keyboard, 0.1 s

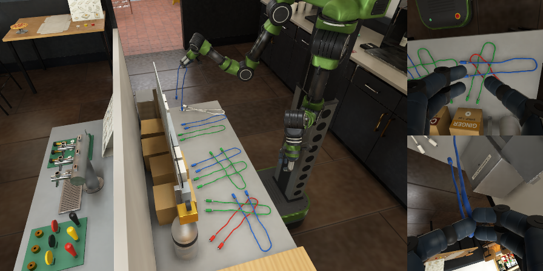R -143 788 1579, -59 79 16, -54 -24 -81, 0, tips 0 -8 129, 12 5 131, -12 5 130. L 342 876 787, -5 98 17, 6 17 -98, 21, tips 0 20 145, 12 -18 146, -12 -18 146. Base. Camera 1229, -1 66 75, 100 2 0

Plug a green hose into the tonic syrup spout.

-
